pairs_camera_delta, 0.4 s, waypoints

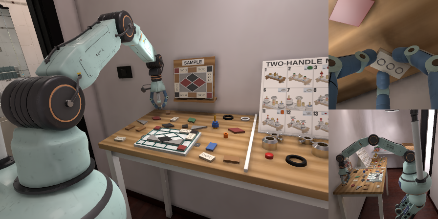R -25 -20 1045, 11 94 32, -4 -31 95, 25, tips 0 -18 146, 19 11 146, -19 11 146. Base. Camera 348, -11 -95 -30

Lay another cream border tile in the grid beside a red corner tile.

position x=+14 y=+27 z=-105 rotation rx=-3.3 ry=-23.6 rz=-7.5 grip=-15 thumb thumb_x=+0 thumb_y=+8 thumb_z=-4 index index_x=-13 index_y=-6 index_z=-6 middle middle_x=+12 middle_y=-6 middle_z=-6
